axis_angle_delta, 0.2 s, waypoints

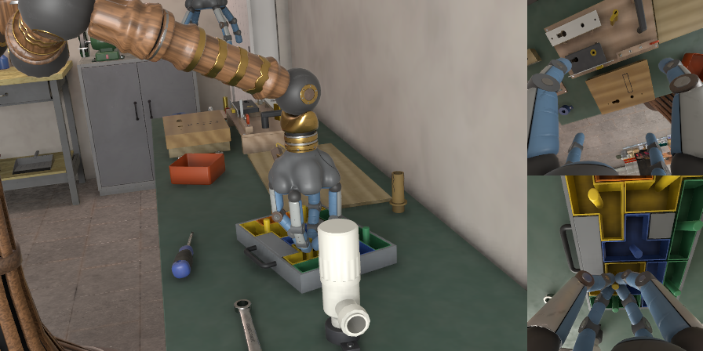R 360 -765 55, 0 -1 -100, 55 -84 1, 8, tips 0 -13 178, 14 0 179, 0 15 179, -14 0 179. L 747 170 325, 0 0 -100, 0 -100 0, 195, tips 0 110 179, 110 0 179, 0 -110 179, -110 0 179. Base. Camera -315 -1627 551, 53 78 -31, 81 -58 -8

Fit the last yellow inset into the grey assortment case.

right position: 0.0 0.0 -0.1; gripper: 1.1; thumb: 0.0 -0.2 -0.1; index: 0.2 0.0 -0.1; middle: 0.0 0.1 0.0; ring: -0.2 0.0 -0.1
left position: 0.0 0.0 0.0; rotation: 0.23 -0.97 -0.02 0.1
base: 0.0 0.0 0.0
